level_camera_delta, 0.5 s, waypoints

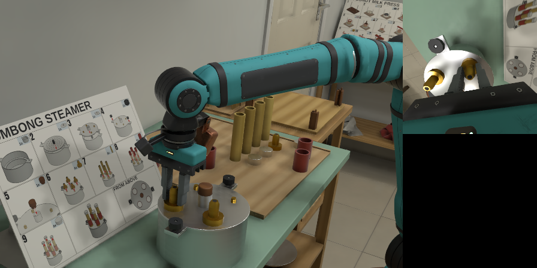R -14 565 1004, 0 100 0, -82 0 57, 28. Camera 1514, 3 39 92, 100 -7 0

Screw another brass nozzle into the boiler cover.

R497430509500487500508
